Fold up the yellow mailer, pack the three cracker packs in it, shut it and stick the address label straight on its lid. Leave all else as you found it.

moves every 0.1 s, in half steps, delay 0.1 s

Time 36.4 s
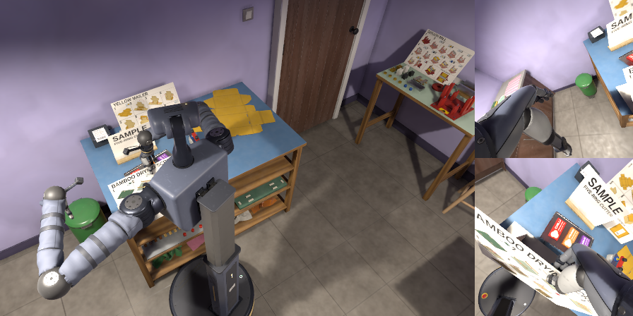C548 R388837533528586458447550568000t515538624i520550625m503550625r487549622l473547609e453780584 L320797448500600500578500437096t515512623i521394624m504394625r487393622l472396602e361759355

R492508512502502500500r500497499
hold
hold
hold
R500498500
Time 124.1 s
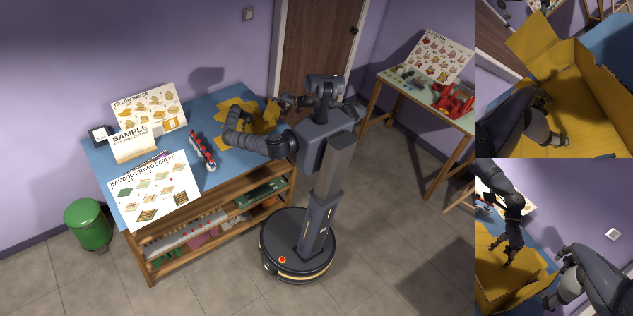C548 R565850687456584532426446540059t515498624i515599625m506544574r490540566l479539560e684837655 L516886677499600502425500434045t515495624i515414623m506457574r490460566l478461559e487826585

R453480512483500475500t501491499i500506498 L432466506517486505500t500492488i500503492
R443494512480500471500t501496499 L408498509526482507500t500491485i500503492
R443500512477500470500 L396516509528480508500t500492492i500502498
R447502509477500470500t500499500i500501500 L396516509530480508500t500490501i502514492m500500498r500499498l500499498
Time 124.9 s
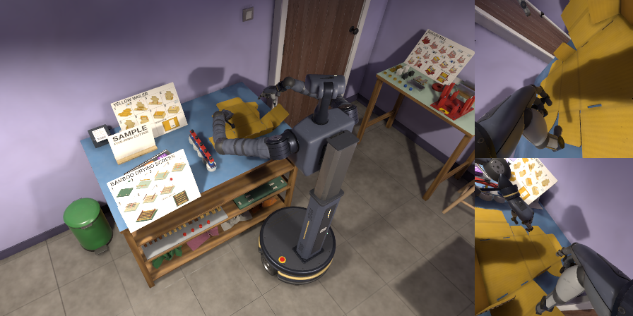C548 R544849690495600503412495546072t515488623i515606624m506544574r490540566l479539560e644828671 L478886681484592535444520420028t516483609i516423610m506457574r490460566l479461559e480831570

R475518497494478489500 Lt500503499
R488522490499468496500 L504498501500500502500
R491526486500464500500
R489526486500464502500
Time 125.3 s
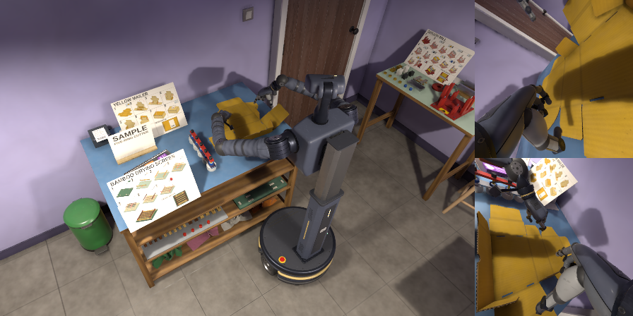C548 R541854688501600500403501526072t515488623i515606624m506544574r490540566l479539560e639828671 L478886681483592535444520420032t516486608i516420609m506457574r490460566l478461559e480831570

R487526486500464502500
R489526486500464500500
R489526488500462500500
R489526488500462500500
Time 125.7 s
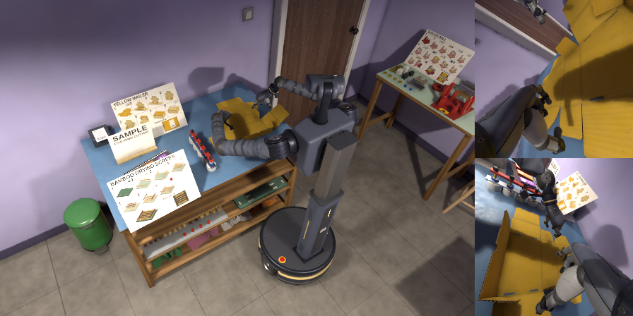C548 R538859685500600500400500502072t515488623i515606624m506544574r490540566l479539560e638829671 L478886681483592535444520420032t516486608i516420609m506457574r490460566l478461559e480831570

R489526486500464500500
R489526486500464500500
R489534488498468502500
R492544491500472502500
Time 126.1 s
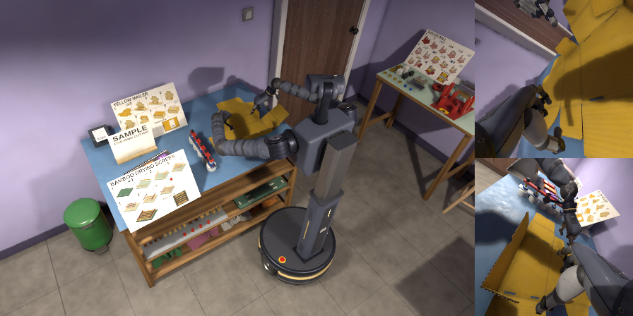C548 R535866682500600500404500472072t515488623i515606624m506544574r490540566l479539560e632831669 L478886681483592535444520420032t516486608i516420609m506457574r490460566l478461559e480831570

R497568495500482500500
R500590498
R500568498e500522488
R500526500
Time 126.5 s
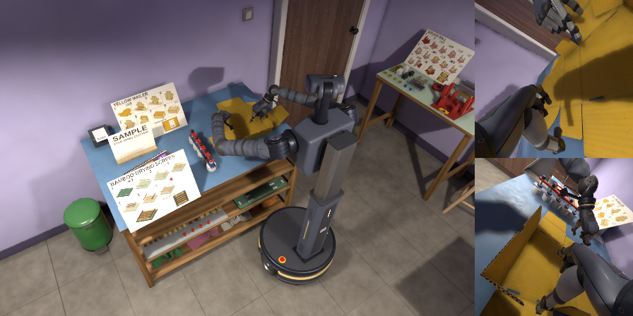C548 R535881681500600499407500464072t515488623i515606624m506544574r490540566l479539560e630837666 L478886681483592535444520420032t516486608i516420609m506457574r490460566l478461559e480831570

hold
hold
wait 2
R502500498
R503498495
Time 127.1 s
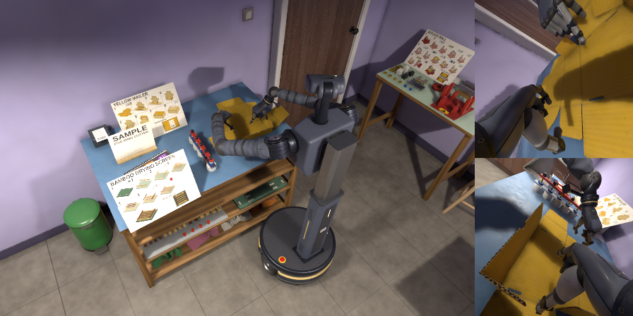C548 R535881682500600500407500464072t515488623i515606624m506544574r490540566l479539560e630837666 L478886681483592535444520420032t516486608i516420609m506457574r490460566l478461559e480831570

L500498502
R500498500
hold
hold
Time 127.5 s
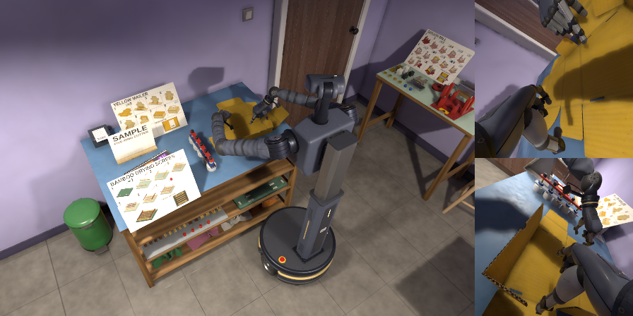C548 R535881681500600500407500464072t515488623i515606624m506544574r490540566l479539560e630837666 L478886682483592535444520420032t516486608i516420609m506457574r490460566l478461559e481831570

R476508484500508500500 L476516501500508500500
R457520472500514500500 L457534501500516500500
R467542478500510500500 L469548500
R488558492 L492548502500504500500
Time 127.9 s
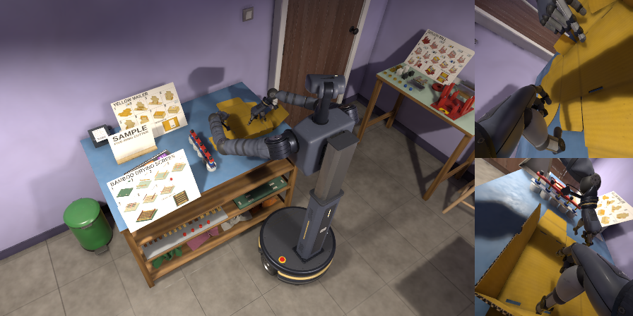C548 R529884677500600499405500470072t515488623i515606624m506544574r490540566l479539560e626839664 L472891682486592536439521424032t516486608i516420609m506457574r490460566l478461559e485834575

R500554498 L507530505
R504542499 L516508507
R502536500 L516500507
R500534500 L513500505
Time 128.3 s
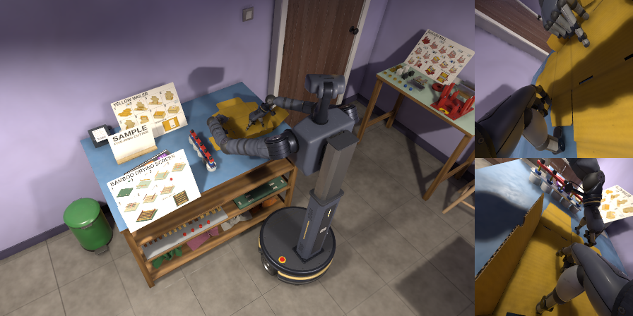C548 R529894677499600500404499471073t515486623i515606624m506544574r490540566l479539560e625842661 L474896683486592536438520424033t515486608i516420609m506457574r490460566l478461559e488836577

R502536500 L511498506
R504536501t500504502 L508498509e494494499
Ri501502499 L504498509t504497499e494492499
Rt501506502 L504498509
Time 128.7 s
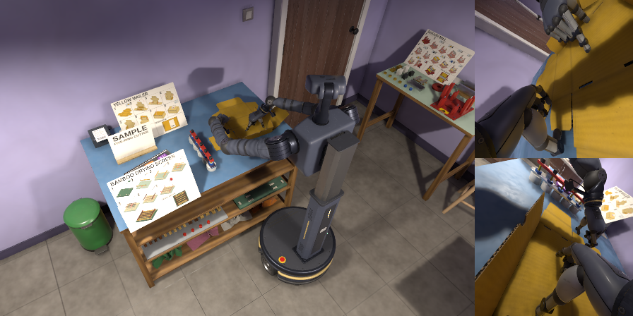C548 R528894677498600500404498471075t515484621i515604624m506544574r490540566l479539560e625843661 L475895683485592537438520424034t513488609i516420609m506457574r490460566l478461559e487835577

Rt500507503i501503499 Lt504496498
Rt500508503i501504499 L506500509
Rt500509503i501505498 Lt504496498
Rt500510503 Lt504496498
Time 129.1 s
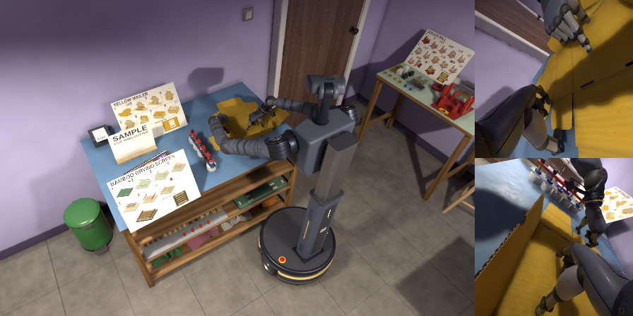C548 R528894677498600500404498471075t515484622i515604624m506544574r490540566l479539560e625843661 L474894683485592537438520424033t514487609i516420609m506457574r490460566l478461559e487835577

Rt500510503i501504499
Rt500510503
Rt500511503 L510502510t505495497
L512500510
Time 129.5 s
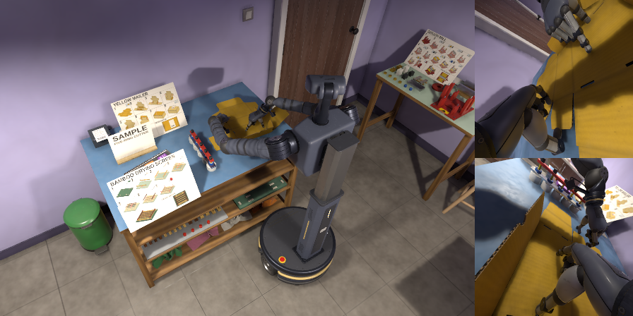C548 R528894677499600500404499471075t515485622i515606623m506544574r490540566l479539560e625842661 L474894683485592537438520424033t514487609i516420609m506457574r490460566l478461559e486834576

Rt500512503 L513498512
Rt500513504 L513496512
L515494513
Rt500514504 L515492513t505496497
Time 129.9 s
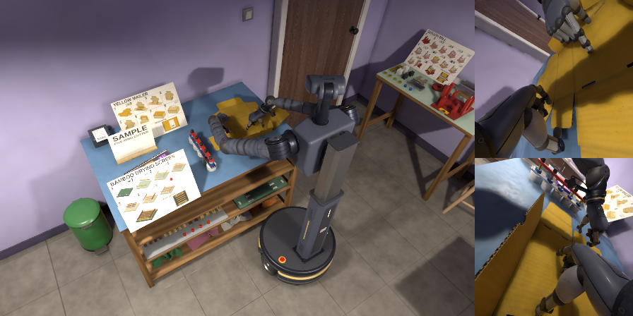C548 R528894677499600500404499471075t515485622i515607623m506544574r490540566l479539560e625842661 L474893683485592536438520424032t515486608i516420609m506457574r490460566l478461559e486834576

Rt500514504i501501500 L517492513
R504536501498500498500t500514504 L517492513t506496497
L519490514
Rt500515504 L522490516t506497498
